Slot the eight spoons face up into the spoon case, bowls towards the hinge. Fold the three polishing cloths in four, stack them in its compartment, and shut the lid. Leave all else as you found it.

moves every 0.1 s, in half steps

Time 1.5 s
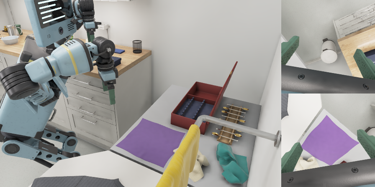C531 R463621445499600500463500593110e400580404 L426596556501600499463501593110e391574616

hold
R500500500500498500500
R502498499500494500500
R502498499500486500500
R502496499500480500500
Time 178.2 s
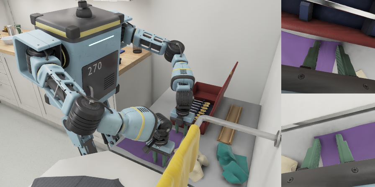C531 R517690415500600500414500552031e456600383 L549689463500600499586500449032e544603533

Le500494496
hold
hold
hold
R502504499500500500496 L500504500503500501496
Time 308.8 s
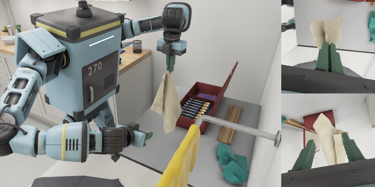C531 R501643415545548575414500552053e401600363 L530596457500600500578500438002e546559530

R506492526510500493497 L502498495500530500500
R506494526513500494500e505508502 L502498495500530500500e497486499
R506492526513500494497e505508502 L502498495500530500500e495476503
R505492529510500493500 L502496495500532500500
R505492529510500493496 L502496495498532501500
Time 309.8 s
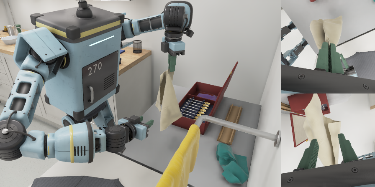C531 R504639429550527582414500552040e403608365 L531595454500600500529500404002e545557528

R501498511504500498500 L502496495500532500500
L502498495500532500500
L502498495500532500500
L502498495500530500500
L502498495500530500500e496488497
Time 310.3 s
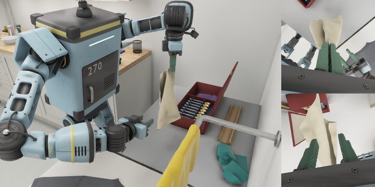C531 R504639429550526583414500552040e403609366 L532594453500600500499500400002e544558526

L502498495500532500500e494476501
L502496495500532500500
L502496495500530500500
L502498495500532500500
L502498495500532500500
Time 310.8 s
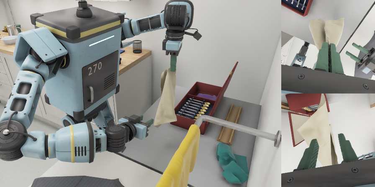C531 R504639429550526583414500552040e403609366 L532593451500600500472500404002e543556525

L502498495500530500500
L503498496500526500500
L501498497500522500500
L501498497500516500500e497494499
L501498497500510500500
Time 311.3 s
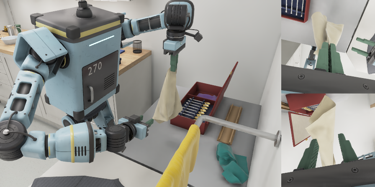C531 R504639429550526583414500552040e403609366 L533593450501600500450500413002e543556524

L500498500498506501500
hold
hold
hold
hold
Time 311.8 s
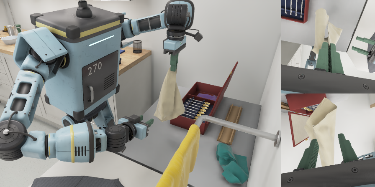C531 R504639429550526583414500552040e403609366 L533593450500600499449499414002e543556524

hold
hold
hold
hold
hold
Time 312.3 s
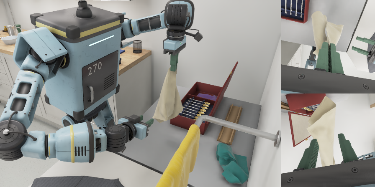C531 R504639429550526583414500552040e403609366 L533593450500600499449500414002e543556524

hold
hold
hold
hold
hold
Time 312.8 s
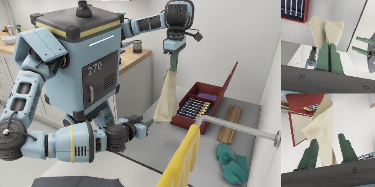C531 R504639429550526583414500552040e403609366 L533593450500600499449500414002e543556524

hold
hold
hold
hold
hold
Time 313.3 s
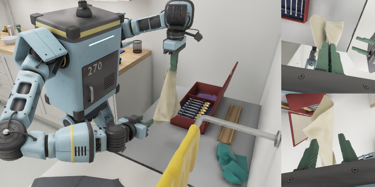C531 R504639429550526583414500552040e403609366 L532593450500600499449500414002e543556524

hold
hold
hold
hold
hold
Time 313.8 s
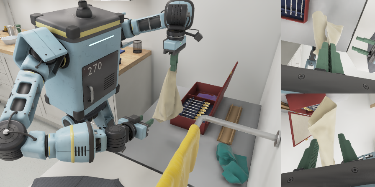C531 R504639429550526583414500552040e403609366 L532593450500600499449500414002e543556524

hold
hold
hold
hold
hold
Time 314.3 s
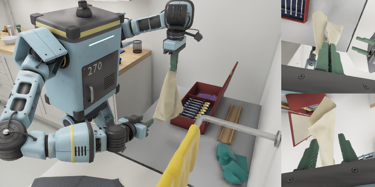C531 R504639429550526583414500552040e403609366 L533593450500600499449500414002e543556524

hold
hold
hold
hold
hold
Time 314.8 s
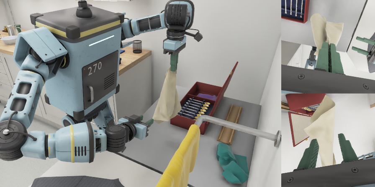C531 R504639429550526583414500552040e403609366 L533593450500600499449500414002e543556524

hold
hold
hold
hold
hold
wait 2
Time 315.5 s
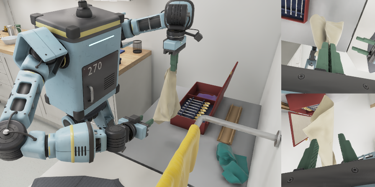C531 R504639429550526583414500552040e403609366 L533593450500600499449500414002e543556524

hold
hold
hold
hold
hold
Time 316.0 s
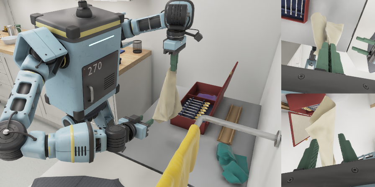C531 R504639429550526583414500552040e403609366 L533593450500600499449500414002e543556524

hold
hold
hold
hold
hold
hold
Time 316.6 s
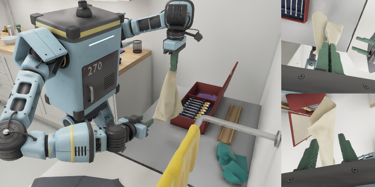C531 R504639429550526583414500552040e403609366 L533593450500600499449500414002e543556524

hold
hold
hold
hold
hold
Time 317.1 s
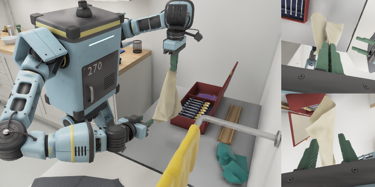C531 R504639429550526583414500552040e403609366 L533593450500600499449500414002e543556524

hold
hold
hold
hold
hold
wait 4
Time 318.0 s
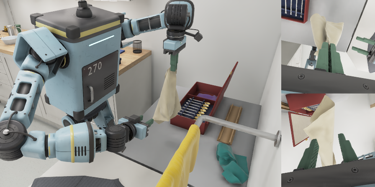C531 R504639429550526583414500552040e403609366 L533593450500600499449500414002e543556524

hold
hold
hold
hold
hold
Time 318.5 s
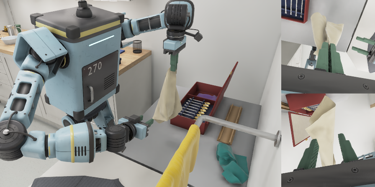C531 R504639429550526583414500552040e403609366 L533593450500600499449500414002e543556524

hold
hold
hold
hold
hold
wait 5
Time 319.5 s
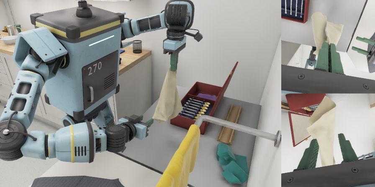C531 R504639429550526583414500552040e403609366 L533593450500600499449500414002e543556524

hold
hold
hold
hold
hold
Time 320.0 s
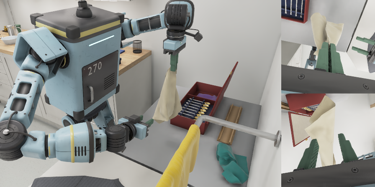C531 R504639429550526583414500552040e403609366 L533593450500600499449500414002e543556524

hold
L500500500502498499500
L500500500502496499500
L499500498500494500500
L500500500500494500500
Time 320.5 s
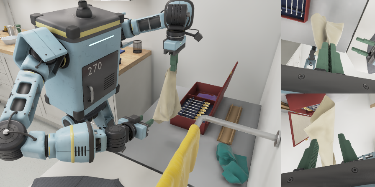C531 R504639429550526583414500552040e403609366 L532593450500600500451500413002e543556524

L500500500500492500500
L500500500500490500500
L500500500500488500500
L500500500500488500500
L500500500500486500500
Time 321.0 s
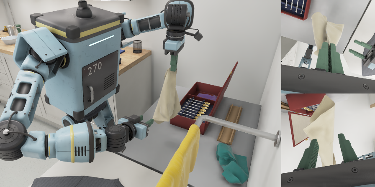C531 R504639429550526583414500552040e403609366 L532593450500600500460500408002e543556524

L500500500500486500500
L500500500500486500500
L500500500500486500500
L500500500500486500500
L500500500500486500500
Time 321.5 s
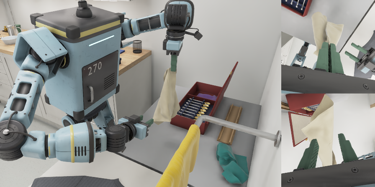C531 R504639429550526583414500552040e403609366 L532593450500600500473500404002e543555524

L501500502500484500500
L501500502500484500500
L500500500500486500500
L499500498500486500500
L499500498500486500500
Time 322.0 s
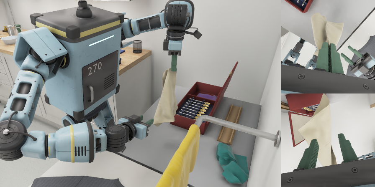C531 R504639429550526583414500552040e403609366 L532593450500600500487500401002e543555524

L500500500500486500500
L501500502500486500500e499492503
L500500500500486500500
L500498500500486500500
L500498500500486500500
